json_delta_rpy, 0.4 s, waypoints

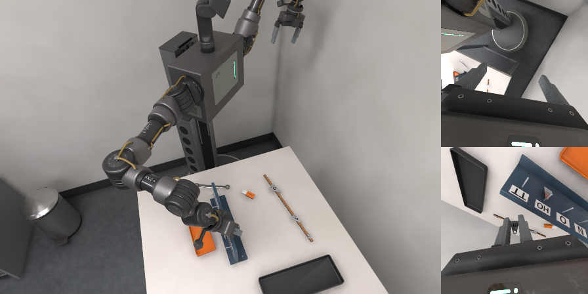R 485 -548 159, 38 36 -85, -92 7 -38, 17. L 293 269 439, -19 -19 -96, 53 80 -27, 110. Base. Camera 705 -869 1029, -40 54 -74, 85 52 -8

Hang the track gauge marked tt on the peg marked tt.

{"right": {"position": {"x": -32.8, "y": -60.4, "z": -29.9}, "rotation": {"roll": 20.7, "pitch": 2.4, "yaw": -15.2}, "grip": 0.10}, "left": {"position": {"x": 0.3, "y": 0.1, "z": -0.1}}}
